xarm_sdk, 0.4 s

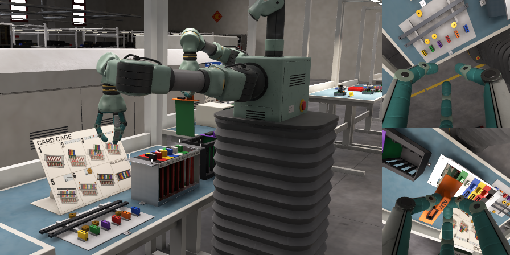R 451 -100 412, 0 0 -100, 0 100 0, 6, tips 0 -17 144, 4 6 143, -5 6 142. L 409 410 314, 0 0 -100, 0 -100 0, 34, tips 0 25 147, 21 -12 147, -22 -12 147. Base. Camera -562 1376 627, 55 -81 -20, -83 -56 2
right.set_servo_cartesian([451.0, -99.6, 411.7, -179.9, -0.3, 179.7])
right.set_gripper_position(34)
right.move_thumb(0.0, -17.0, 144.5)
right.move_index(4.2, 6.2, 143.5)
right.move_middle(-5.1, 6.3, 142.4)
left.set_servo_cartesian([408.5, 409.5, 314.5, 180.0, 0.1, 0.3])
left.set_gripper_position(201)
left.move_thumb(0.0, 25.2, 146.6)
left.move_index(21.1, -12.1, 146.7)
left.move_middle(-21.7, -12.1, 146.7)
base.move(0.0, 0.0, 0.0)

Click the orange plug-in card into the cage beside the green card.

right.set_servo_cartesian([444.4, -52.6, 381.8, -180.1, -0.2, 179.7])
right.set_gripper_position(286)
right.move_thumb(0.0, 21.0, 115.5)
right.move_index(-33.6, -19.3, 93.6)
right.move_middle(31.6, -18.2, 96.5)
left.set_servo_cartesian([408.5, 409.8, 314.5, 179.9, 0.0, 0.3])
left.set_gripper_position(202)
left.move_thumb(0.0, 25.3, 146.6)
left.move_index(21.3, -12.3, 146.8)
left.move_middle(-22.0, -12.2, 146.8)
base.move(-0.2, -0.2, 0.0)
